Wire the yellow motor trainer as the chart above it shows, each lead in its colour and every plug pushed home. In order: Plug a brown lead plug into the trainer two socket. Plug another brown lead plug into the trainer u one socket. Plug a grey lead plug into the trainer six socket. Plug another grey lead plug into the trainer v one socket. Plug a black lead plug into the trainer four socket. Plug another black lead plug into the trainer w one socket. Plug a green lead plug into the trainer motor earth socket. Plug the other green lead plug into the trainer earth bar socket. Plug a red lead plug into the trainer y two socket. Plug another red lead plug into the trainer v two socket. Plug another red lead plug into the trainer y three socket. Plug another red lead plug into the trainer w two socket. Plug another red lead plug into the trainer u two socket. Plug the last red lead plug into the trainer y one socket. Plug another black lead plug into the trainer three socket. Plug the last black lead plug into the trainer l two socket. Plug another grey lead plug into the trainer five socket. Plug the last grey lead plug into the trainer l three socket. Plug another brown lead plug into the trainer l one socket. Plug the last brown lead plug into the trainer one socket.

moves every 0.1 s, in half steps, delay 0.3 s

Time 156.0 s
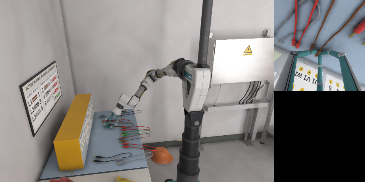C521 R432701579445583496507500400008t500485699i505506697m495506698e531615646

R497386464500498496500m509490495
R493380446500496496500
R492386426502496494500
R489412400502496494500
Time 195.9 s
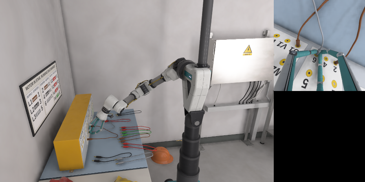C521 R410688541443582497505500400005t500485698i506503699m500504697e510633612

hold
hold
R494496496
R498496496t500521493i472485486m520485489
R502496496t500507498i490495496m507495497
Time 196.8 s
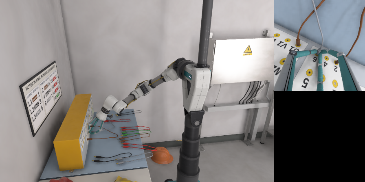C521 R409688541442582498504500400007t500484698i508504700m500504697e510633611

R518478500t500497500i502502500m497502500
R528462509500502498500
R537450523500508494500t500498500i504503499m493503500
R537450555500520486500i505504499m489504501
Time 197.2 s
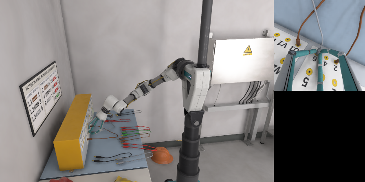C521 R410688541442582497504500400011t500481698i511505700m498505697e510633612

R528460591501532478500t500500501i504503500m490503502
R515480618499540474500t500501501m493501502
R505496634497544470500t500503501
R498508638495546470500t500502500
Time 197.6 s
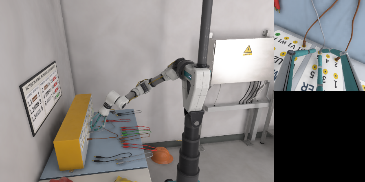C521 R415681546446584501498499400023t500478698i516509699m488509698e511631616

R494512642493546470500t500501500
R492514642491548470500e503470530
R492514644489548472500
R492514644487548472500
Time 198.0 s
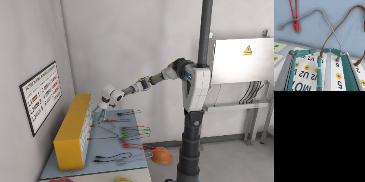C521 R417681569462592510474499404025t500481699i517509700m484509699e512626622

R492516646485546474500
R494516646485546476500
R494518644483546478500
R495518630483542480500
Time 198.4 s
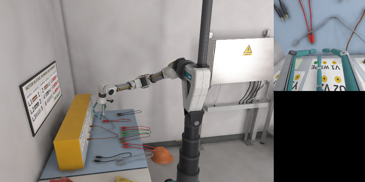C521 R417684593480597511449499414025t500481699i517509700m484509699e512622626

R497522610484536484500
R500528578488526488500
R501530550494516494500
R503522524
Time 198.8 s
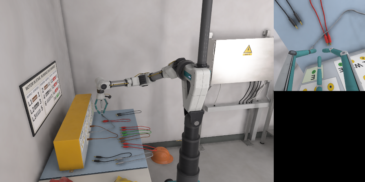C521 R416688616496600504429499430025t500481699i517509700m484509699e511618628

hold
hold
hold
R502498498
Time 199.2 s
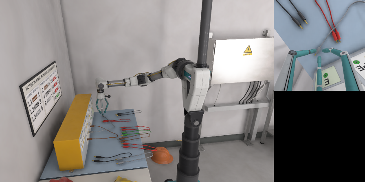C521 R416693624500600500422500437025t500481699i517509700m484509699e509617626

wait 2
R502506498
R502518498
R502530498
R500536498
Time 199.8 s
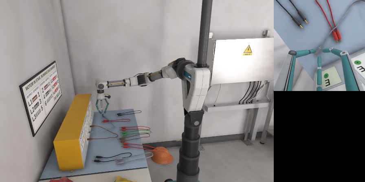C521 R416693624500600500422500437025t500481699i517509700m484509699e509618626

R502530498
R502522498t500502500i497499500m502499500
Rt500505500i495497500m504497500
Rm504497500
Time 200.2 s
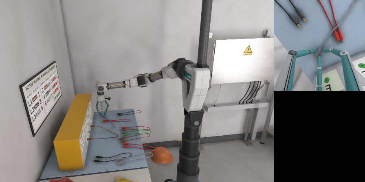C521 R416699624500600500422500437025t500481699i517509700m484509699e509619624

Rt500505500i495498500m504498500
Rt500502499i498499499m502499499
Rt500506498i493496497m507496497
Rt500508497i489493496m510493496
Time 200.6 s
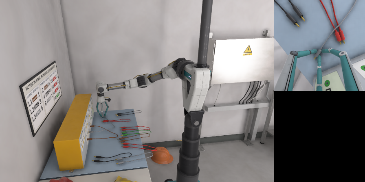C521 R416700624500600500422500437018t500484700i513508700m487508700e509620623

Ri491493497m508493497
R502500496500494500500i493494497m507494497
R504500496500472500500
R504500496500446500500
R504500498500426500500
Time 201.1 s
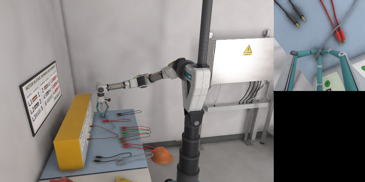C521 R416701624500600500422500437011t500485699i508507698m492507698e509620623

R504500498502422502500
R508502498508442514500
R512502496513466528500e564510566
R516502494517486540500
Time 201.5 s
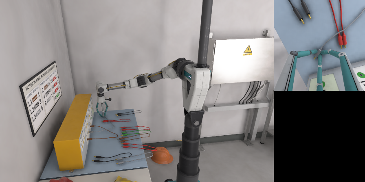C521 R416701624500600500439500421010t500485699i507507698m493506698e509619624

R518504494519494546500i496493498
R516504492519498548500
R516506492519498548500i498492498
R516506490519500548500
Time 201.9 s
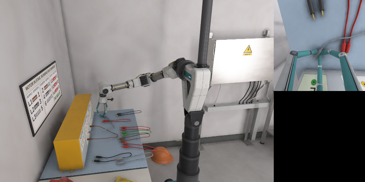C521 R416701624487599506461501408010t500486699i506508697m493507698e517620632

R514506490517498544500
R512504490511498532500
Rt500508498i500492499m504495498
R504502494502500508500
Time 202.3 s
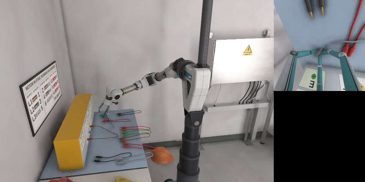C521 R416701624461591517461501408009t500486699i506507697m493506698e530623642

hold
hold
hold
R504488496t500509497i501492500m503495498
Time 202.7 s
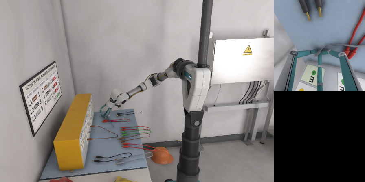C521 R417701624449583521462500408009t500485699i506506697m494506698e536624644

R506472492t500514495i496490498m507492496
R508446488500494500500t500515495i494488497m509491496
R510420484500490498500i493488496
R513394478498482498500m507491496
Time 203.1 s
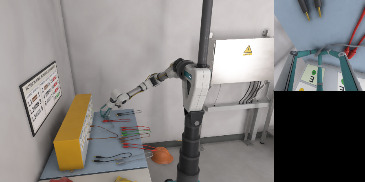C521 R417701624449583522462500408008t500485699i506506697m494506697e536624644

R515378468498476496500
R515378448498472494500
R512386424498470494500
R507420396498468494500m505491497
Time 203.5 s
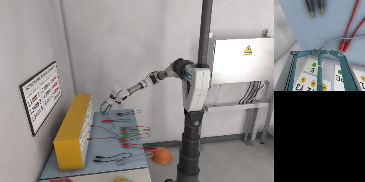C521 R418690621448584519466500406007t500485699i506505698m495505697e537619647

R501454376500468494500
R498488364500468494500
R496510362500468494500
R491532366500470494500
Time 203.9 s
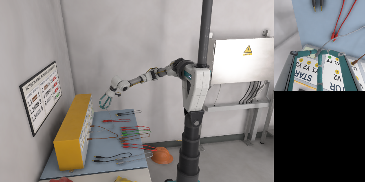C521 R419672610448585509482500402007t500485699i506505698m495505697e535612650

R489552378500470494500
R486566408500474496500
R488576440500480496500
R491568468
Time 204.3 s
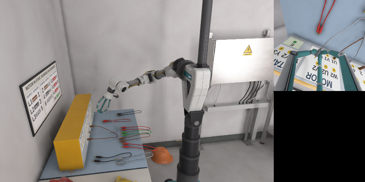C521 R418673588451587500500500400007t500485699i506505698m495505697e527618642

R494554484498494500500i494488495m504491497
R498532494
R500514498
hold
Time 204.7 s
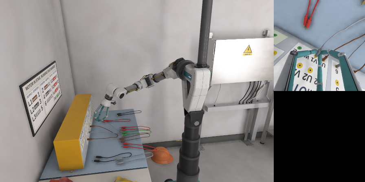C521 R416684575454588495512500401007t500485699i506505698m495505697e522624634

hold
Rt500516494i495488496m503491497
hold
hold
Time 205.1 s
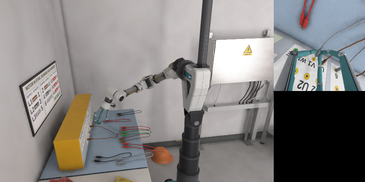C521 R415689574453588493513500401007t500485699i506505697m495505697e523626634

R492498496502500496500
R482498494502500494500
R474498491502500492500m502491498
R476498493
R484500494500500496500
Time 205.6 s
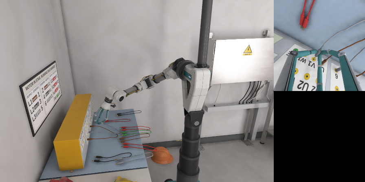C521 R415689575454588494513500401007t500485699i506505697m495505697e522626633

R490502496
R492502496
R494502496
R496500496500500508500
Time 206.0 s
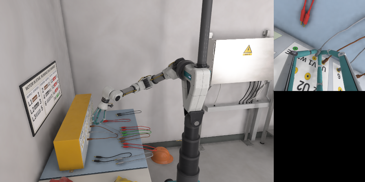C521 R411689574457590494513500401007t500485699i506505697m495505697e518626629

R498498496500500518500
R502494498497500530500
R504492496495500534500i496488497m501490498e547514533
R500490496e529506523
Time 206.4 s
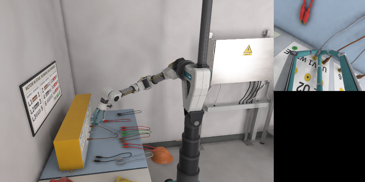C521 R409690573457590494513500401007t500485699i506505697m494505697e517626628

R496490496498500508500
R494492496500500498500
hold
hold
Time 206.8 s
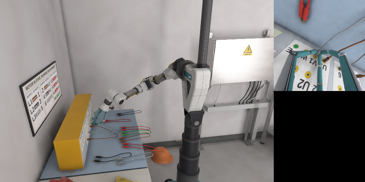C521 R409689573444582493513500401007t500485699i506505697m494505697e523629632

hold
hold
R498492496t500527489i485483491m510484493
R496492496t500533485i477479486m518479488
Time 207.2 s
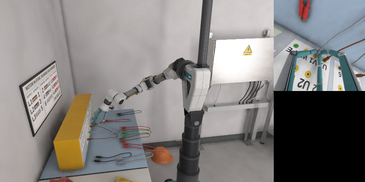C521 R408689573445583493513500401007t500484699i507505697m495505697e523628632

R490492496t500533485i477478486m519479488
R484494494500502502500t500530487m518478488
R480494493m517478488
R480494493500504500500
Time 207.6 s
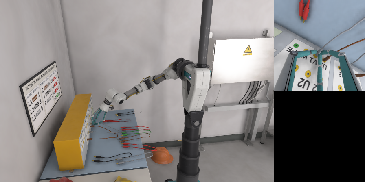C521 R408689573445583493513500401006t500486698i505505697m496505697e522628632

R480492495
R478492493m515478489
R476492493500502502500
R476492493t500528489i471483484m524483485
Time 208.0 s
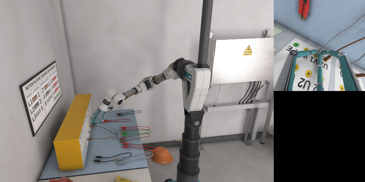C521 R407689573445583494511500401005t500486698i506505697m497505697e521628630

hold
hold
hold
R492494494
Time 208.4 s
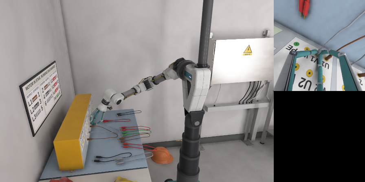C521 R405689572445583495510500400005t500486698i507505697m499505696e519628629

R498494496t500521493i478486489m517486490
R502494496t500507498i492495497m506495497
R504494496t500499500i501500500m500501500
Rt500499500i501500500m499501500
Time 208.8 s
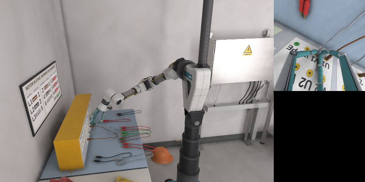C521 R405689573444583495510500400006t500486698i507505697m499505696e519629629

Rt500499500i501500500m499501500
R508488496t500499500i501501500m498501500
R516478498m497501500
R532462503500502498500
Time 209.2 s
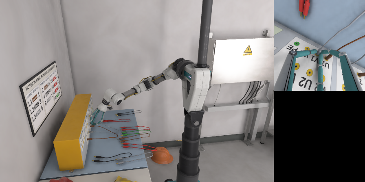C521 R405688572444583494510500401010t500483698i509506698m499506696e520628629

R550452511502504494500t500499500i502501500m496501501
R571452522504512484500i505502501m491503502
R591460530507518472500t500499501i505502501m490502502
R603476541507524464500i504501501m492501502
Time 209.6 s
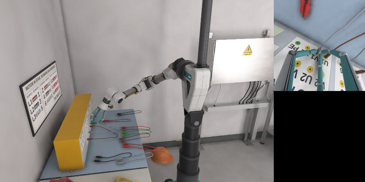C521 R408685573444583495510500400013t500483698i510507698m496507696e521628631

R611490549507526460500
R613504553507528458500
R613512555505530456500
R611516555503530456500t500499500m499501500
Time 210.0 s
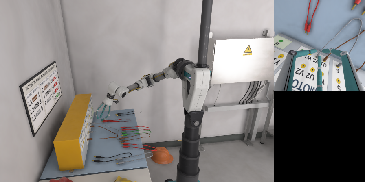C521 R423680578457590502500502400023t500481699i516509699m485509699e523623636

R609516557501530458500
R607514557501530458500m499500500
R607516559499530458500
R607518559497530458500
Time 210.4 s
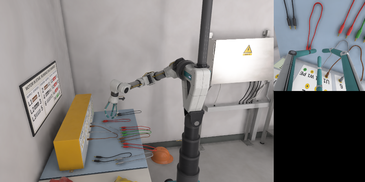C521 R443683588480598509484506401025t500481699i516509699m484510699e526620640

R605520559495530460500
R597522552495528464500
R587524546495526468500
R565528534495518476500
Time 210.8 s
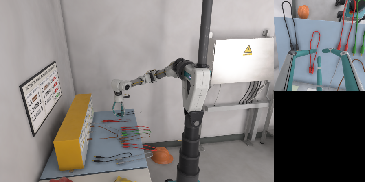C521 R462686598505599509469510405025t500480699i516509699m483509699e531617645

R543530521
R524524509498504492500
hold
hold
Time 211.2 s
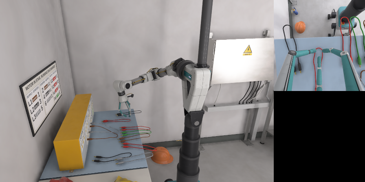C521 R476690605522597504459513410025t500480699i516509699m483509699e537613651

hold
hold
R504508500
R504518500500502502500
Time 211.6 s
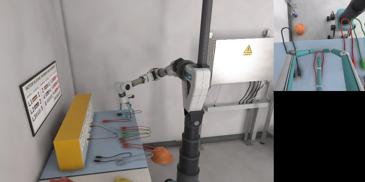C521 R478693606524597503458514410025t500480699i516509699m483509699e538613651

R506528500
R506530500
R506526500
R506520498
R512510500
